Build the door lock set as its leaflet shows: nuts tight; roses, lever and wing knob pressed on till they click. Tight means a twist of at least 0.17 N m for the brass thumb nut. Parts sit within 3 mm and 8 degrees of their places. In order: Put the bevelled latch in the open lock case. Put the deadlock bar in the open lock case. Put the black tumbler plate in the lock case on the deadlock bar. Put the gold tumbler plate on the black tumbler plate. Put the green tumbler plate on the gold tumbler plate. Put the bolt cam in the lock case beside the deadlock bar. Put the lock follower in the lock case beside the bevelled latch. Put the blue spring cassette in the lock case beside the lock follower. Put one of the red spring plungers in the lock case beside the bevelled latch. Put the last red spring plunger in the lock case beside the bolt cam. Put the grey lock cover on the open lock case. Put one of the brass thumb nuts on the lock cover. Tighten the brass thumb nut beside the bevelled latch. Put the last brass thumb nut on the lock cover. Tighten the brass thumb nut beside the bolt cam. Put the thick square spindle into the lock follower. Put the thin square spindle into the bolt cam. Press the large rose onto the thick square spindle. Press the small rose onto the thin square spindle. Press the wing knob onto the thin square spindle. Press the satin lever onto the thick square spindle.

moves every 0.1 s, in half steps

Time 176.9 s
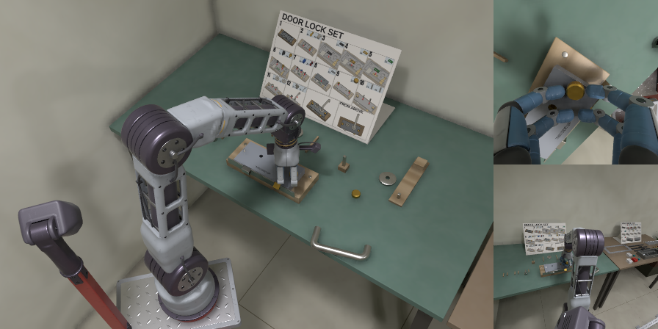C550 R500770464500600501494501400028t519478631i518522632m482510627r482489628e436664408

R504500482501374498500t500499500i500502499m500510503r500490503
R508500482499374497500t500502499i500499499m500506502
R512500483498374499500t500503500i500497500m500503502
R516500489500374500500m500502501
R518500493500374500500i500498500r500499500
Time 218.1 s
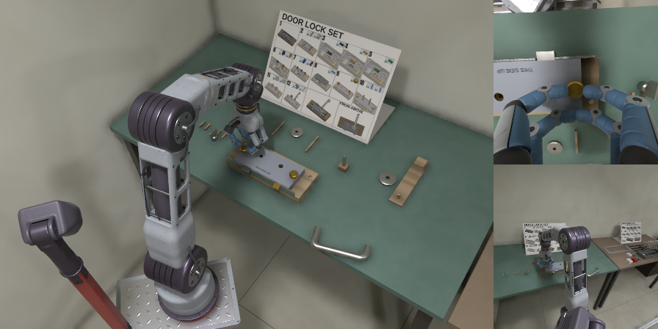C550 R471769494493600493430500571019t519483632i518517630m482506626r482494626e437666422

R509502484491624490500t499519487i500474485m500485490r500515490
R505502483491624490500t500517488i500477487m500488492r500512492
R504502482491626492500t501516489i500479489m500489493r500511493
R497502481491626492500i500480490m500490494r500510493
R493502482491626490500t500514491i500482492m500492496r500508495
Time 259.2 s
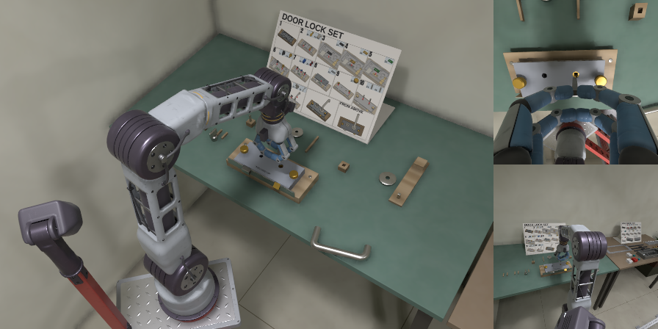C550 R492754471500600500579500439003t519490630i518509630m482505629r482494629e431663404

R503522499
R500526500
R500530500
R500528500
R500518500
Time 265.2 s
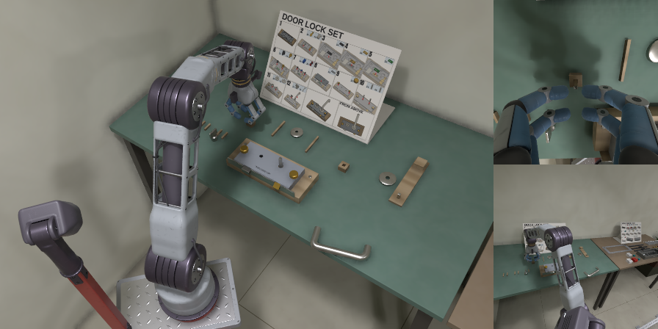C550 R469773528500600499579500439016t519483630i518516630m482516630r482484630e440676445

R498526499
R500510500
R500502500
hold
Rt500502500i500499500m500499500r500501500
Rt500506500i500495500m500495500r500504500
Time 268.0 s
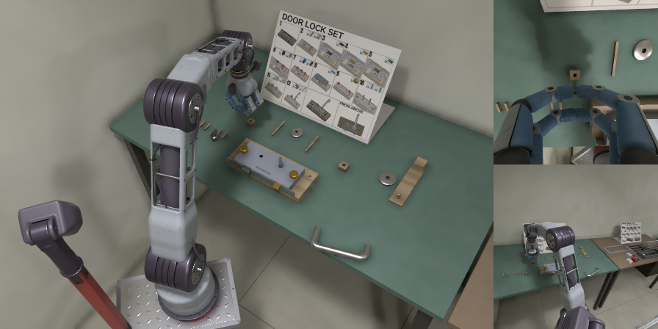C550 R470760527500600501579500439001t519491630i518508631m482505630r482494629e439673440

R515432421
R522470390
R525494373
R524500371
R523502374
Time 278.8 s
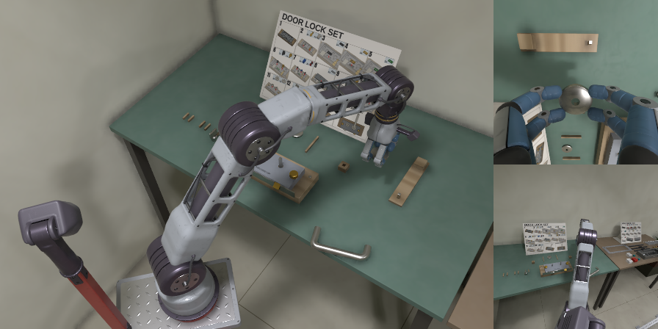C550 R561756467500600501443501418035t519474631i518525630m482525630r482477630e479682425

R374492512499488502500
R370500513499488502500
R369500514500488500500
R370500513500488500500
R370498513499488502500
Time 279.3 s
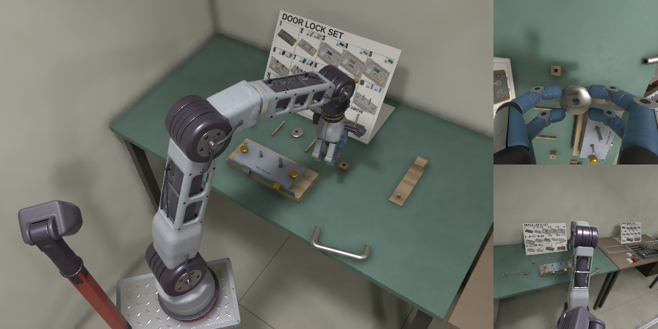C550 R531756470501600500451501413035t519474631i518525630m482525630r482477630e455669418

R372498513499488502500
R374500514501488503500
R376500513501488503500
R397508509499490502500
R431520507500492500500
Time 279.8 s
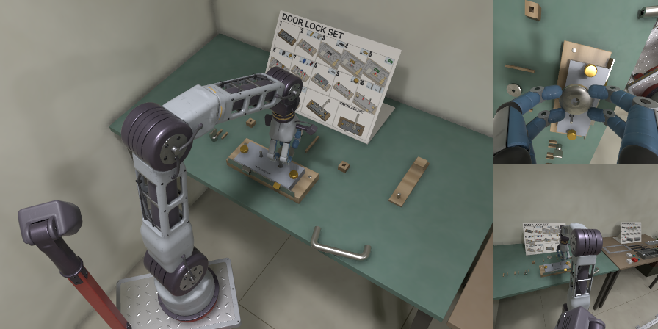C550 R498757474500600500461500408035t519474631i518525630m482525630r482477630e436664410

R465526504
R487514501
hold
R500500500501500503500
hold
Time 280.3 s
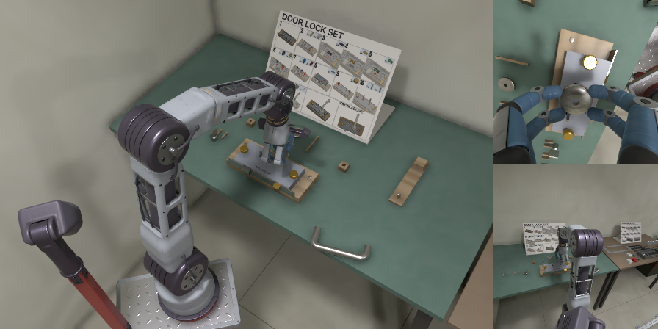C550 R495760474499600501462500408034t519474631i518525630m482525630r482477630e435664409

hold
R500506500503500499500
R503512499505500498500
R501510498
hold
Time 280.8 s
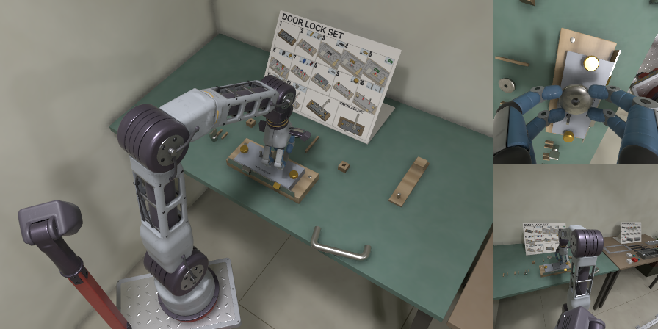C550 R495761474500600503462503408034t519474631i518525630m482525630r482476630e435663408

Rt499508496i501488495m501489496r501510496
Rt499506496i501491496m501492497r501507497
Ri501491496m501492497r501507497
R500502500i501491496m501491496r501508496
R500504500i501491496m501491496r501508496
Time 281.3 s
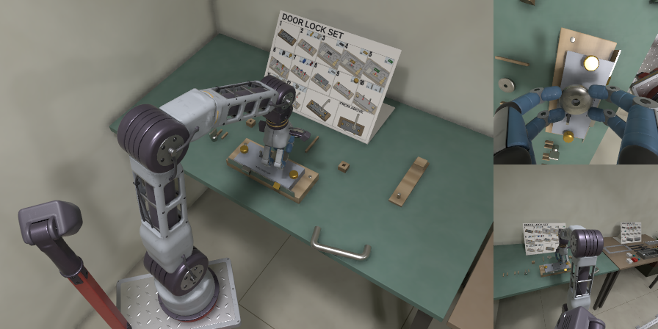C550 R495762474500600503462503408035t518474630i518525630m482525631r482476630e435663408

R500506500
R500508500
hold
R500506500i501490496m501490495r501508497
R500506500501500503500t500508498i501489496m501488495r501510497
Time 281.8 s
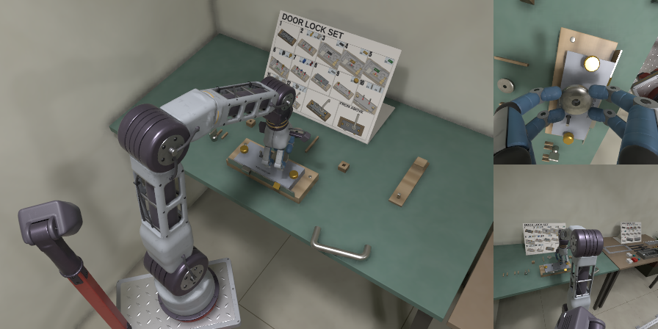C550 R495762474500600503462503408035t518474629i518525630m482525630r482476630e435664409

Rt500509497i501487495m501487494r501511496
Ri501487495m501486494r501512495
R500504500i501487495m501486494r501512495
R500498500i501487495r501512495
R500492500
Rt500508497i501489495m501488494r501510496
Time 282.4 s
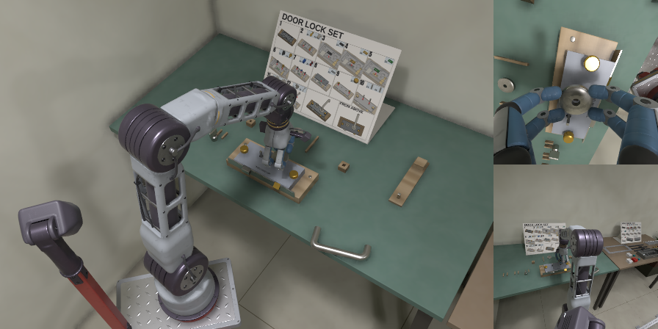C550 R495762474499600503462503408035t518474630i518525630m482525631r482476630e435664408

Rt500506498i501491497m501490496r501508497
Ri501491497m501490496r501508497
Ri501491497m501490496r501508497
Ri501491497m501490496r501508497
R500500500497500501500
R502500501496500505500
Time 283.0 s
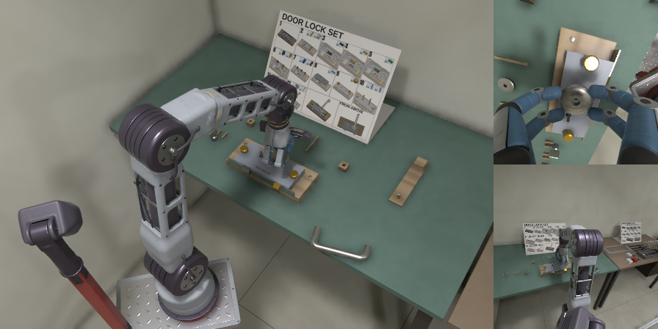C550 R495761474499600502462502408035t518474630i518525630m482525631r482476630e435664409

hold
hold
hold
R497500497
hold
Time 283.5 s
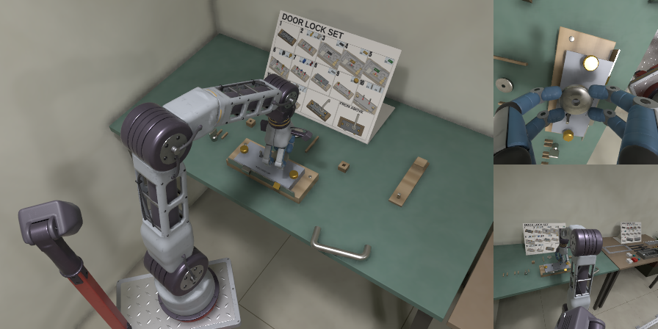C550 R495761474497600502462500408035t518474630i518525630m482525631r482476630e436664409

hold
R501502503
hold
R502500501
hold
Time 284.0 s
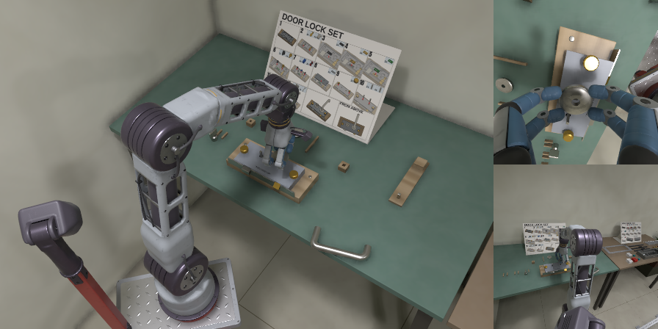C550 R495762474497600502462500408035t518474630i518525630m482525631r482476630e436664410

hold
R500502500497500501500
hold
R499506502497500501500
R500508500
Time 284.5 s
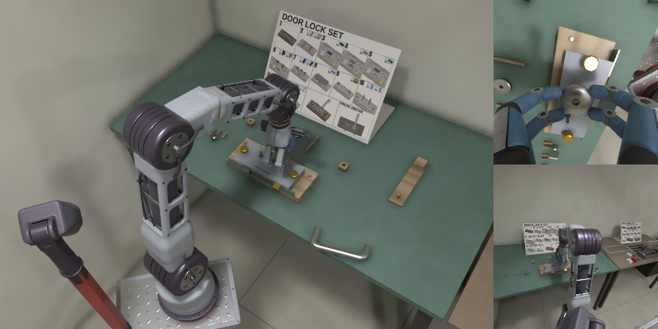C550 R495762474497600500462499408035t518474630i518525630m482525631r482476630e437664410

R500508500
hold
hold
hold
R500516500
R500532500501500498500
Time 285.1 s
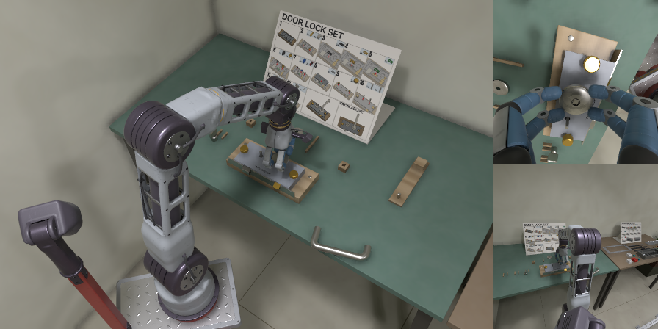C550 R495765474496600500462498408035t518474630i518525630m482525631r482476630e437664411

R500540500502500496500
R500536500i501490496m501489494r501509496
R500528500i501491497m501490495r501508497
R500516500i501491497r501508497
R498508499i501491497
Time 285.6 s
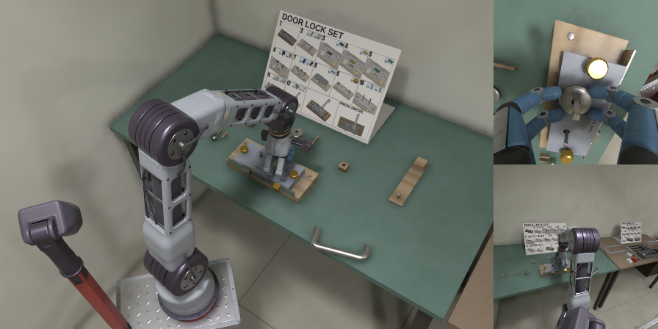C550 R495771474498600501462500408035t518474630i518525630m482525630r482476630e439665413

Rt500507497i501490496m501489494r501510496
Rt500508497i501488495m501487494r501511496
Rt500509497i501487495m501486493r501513495
hold
R500502500
R500496500
hold
Rt500508497i501488495m501487494r501511496
Rt500509496i501487494m501485493r501513495
hold
Rt500507497i500490496m500489495r500510496
Rt500502499i500496499m500496498r500503499
Rt500499500i500501500m500501500r500499500
hold
Rt500498500i500502500m500502500r500499500
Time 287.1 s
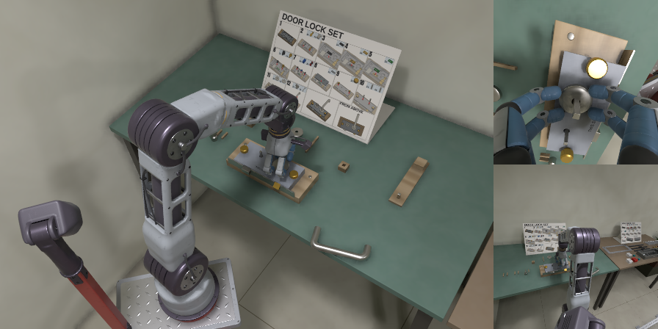C550 R495771474498600501462500408036t518473630i518526631m482526631r482475630e439665413

Ri500502500m500502500r500498500
Rt500496500i500505500m500505500r500495500
Rm500504500
hold
hold
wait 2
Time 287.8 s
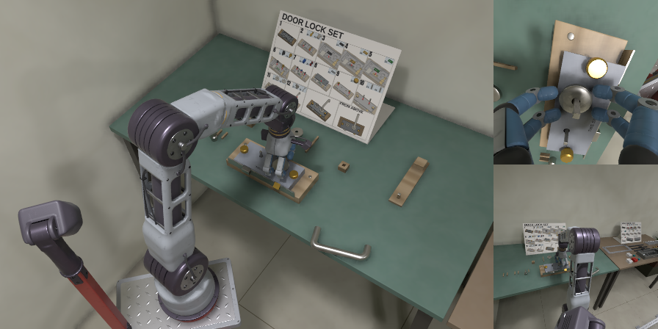C550 R495771474498600501462500408046t518469630i518531631m482530631r482470630e439665413

R500470500t500499501i500499500
R502442505t500501501i500495499m500495499r500504499
R511426533501494498500t501500500i500499500m500499500r500500501
R522432569500488500500t500501499i500498499m500497499r500502499
R532456601500482500500i500502500m500502500r500498500
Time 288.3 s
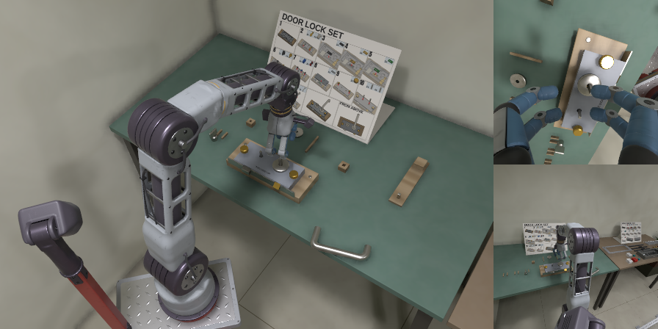C550 R498756484499600501467500406043t518469630i518528630m482528630r482472630e439665413

R536484621498480499500t500501500r500499500
R539502631499478497500
R540506627501478498500
R535522609501480498500
R527544588501484498500
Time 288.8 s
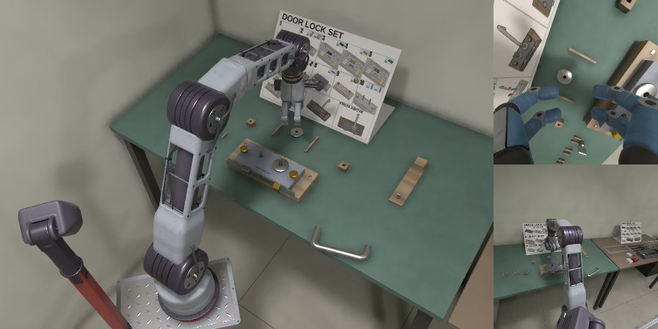C550 R508759514500600499485499401044t519470631i518530630m482530630r482471630e453675437

R516562553
R506570520
R501566503502500501500
R500558500
R501536498
